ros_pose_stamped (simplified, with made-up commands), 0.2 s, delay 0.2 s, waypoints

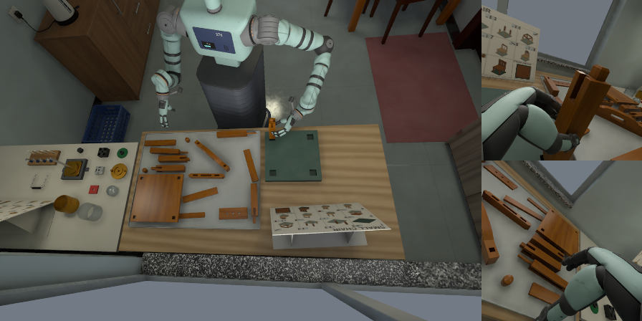R 426 -168 967, 0 0 -100, 100 0 0, 81, tips 13 -10 103, 18 89 104, 3 90 105. L 320 349 902, 26 -87 -42, -96 -28 0, 27, tips 13 -18 104, 18 -58 105, 3 -59 105. Base. Camera 909 511 2007, -32 -22 -92, -31 94 -12
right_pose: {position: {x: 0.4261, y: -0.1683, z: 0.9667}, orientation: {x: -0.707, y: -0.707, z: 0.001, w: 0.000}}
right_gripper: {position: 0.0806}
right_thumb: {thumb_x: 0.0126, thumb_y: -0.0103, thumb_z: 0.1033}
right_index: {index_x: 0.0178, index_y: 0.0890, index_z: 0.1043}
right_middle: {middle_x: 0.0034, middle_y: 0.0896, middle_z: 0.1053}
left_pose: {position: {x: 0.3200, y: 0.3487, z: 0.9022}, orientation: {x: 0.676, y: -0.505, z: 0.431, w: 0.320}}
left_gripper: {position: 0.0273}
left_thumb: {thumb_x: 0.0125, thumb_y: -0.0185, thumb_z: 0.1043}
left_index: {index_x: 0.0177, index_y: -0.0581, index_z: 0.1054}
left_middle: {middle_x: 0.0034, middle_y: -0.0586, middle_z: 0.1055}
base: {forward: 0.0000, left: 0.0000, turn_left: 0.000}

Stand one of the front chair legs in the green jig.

right_pose: {position: {x: 0.4265, y: -0.1683, z: 0.9666}, orientation: {x: -0.707, y: -0.707, z: 0.001, w: 0.000}}
left_pose: {position: {x: 0.3197, y: 0.3494, z: 0.8963}, orientation: {x: 0.676, y: -0.505, z: 0.430, w: 0.320}}
left_gripper: {position: 0.0124}
left_thumb: {thumb_x: 0.0137, thumb_y: -0.0312, thumb_z: 0.1015}
left_index: {index_x: 0.0169, index_y: -0.0495, index_z: 0.1034}
left_middle: {middle_x: 0.0035, middle_y: -0.0540, middle_z: 0.1042}
